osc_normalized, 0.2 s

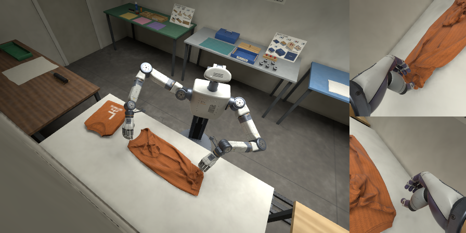R 478 -513 166, 33 8 -94, 91 24 34, 30, tips 15 25 124, 21 69 125, 4 70 125, -12 70 122, -28 72 109. L 541 42 100, 12 -11 -99, -72 68 -17, 30, tips 15 -24 124, 21 -70 125, 4 -69 125, -12 -70 122, -27 -72 109. Base. Camera 1034 -132 1183, -63 -9 -77, -22 97 7

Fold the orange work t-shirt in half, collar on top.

[0.000, 0.000, 0.000, 0.000, 0.000, 0.000, 0.37, 0.000, 0.000, 0.000, 0.000, 0.000, 0.000, 0.000, 0.000, 0.000, 0.000, 0.000, 0.000, 0.000, 0.000, 0.000, -0.024, -0.008, -0.012, 0.015, 0.017, -0.026, 0.37, 0.000, 0.000, 0.000, 0.000, 0.000, 0.000, 0.000, 0.000, 0.000, 0.000, 0.000, 0.000, 0.000, 0.000, 0.000, 0.000, 0.000, 0.000]
